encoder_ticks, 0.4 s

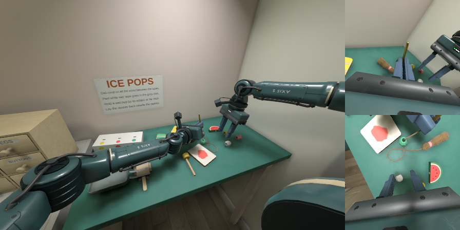R joints -27 110 23 97 -64 77 -70, 423 -426 75, 5 17 -98, 99 -12 3, 41. L joints 79 -15 -98 65 -15 -19 -61, 501 -341 90, 46 -88 -11, -82 -47 33, 4. Torso joints 245. Base. Camera 113 -35 400, 81 -33 -48, -38 -92 0
1736,3301,2313,3151,1321,2929,1250,41,2950,1883,934,2791,1882,1835,1352,4,245,0,0,2048

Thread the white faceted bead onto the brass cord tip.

1755,3286,2286,3207,1207,2958,1205,41,2951,1882,933,2791,1883,1835,1352,0,244,0,0,2048
